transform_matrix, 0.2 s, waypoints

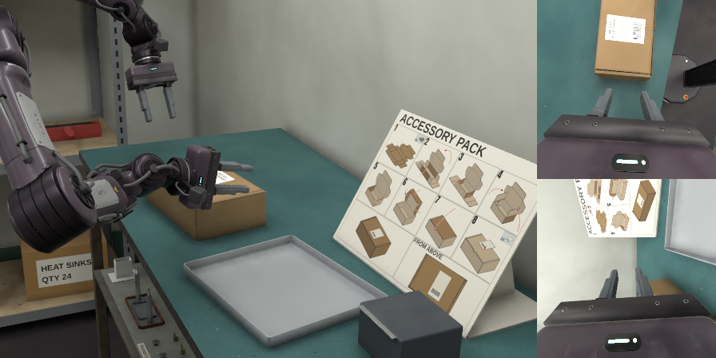R 523 -228 162, 98 -2 -21, -21 0 -98, 30. L 551 200 182, -1 -47 -88, -100 2 -1, 50. Base. Camera -168 -1370 660, 51 78 -35, 84 -54 1
right matrix: -0.021 -0.212 0.977 0.523 -1.000 0.001 -0.021 -0.228 0.003 -0.977 -0.212 0.162; gripper: 0.030
left matrix: -0.021 -1.000 -0.005 0.551 -0.882 0.021 -0.471 0.200 0.471 -0.005 -0.882 0.182; gripper: 0.050
base: 0.000 0.000 0.000

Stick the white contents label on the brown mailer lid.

right matrix: -0.028 -0.206 0.978 0.523 -1.000 0.005 -0.028 -0.229 0.000 -0.979 -0.206 0.162
left matrix: -0.019 -1.000 -0.009 0.554 -0.875 0.021 -0.483 0.216 0.483 -0.001 -0.876 0.186
base: 0.000 0.000 -0.001
